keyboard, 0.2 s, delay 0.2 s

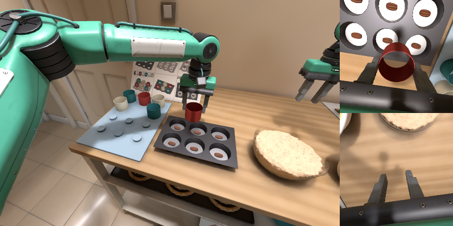R 471 242 389, 0 100 0, -95 0 30, 36. L 91 295 408, -1 100 -1, -95 -1 30, 62. Base. Head -1 38. Camera 1255, 0 62 79, 100 0 0

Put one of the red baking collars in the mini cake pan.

L> d38 f8 s18 x2
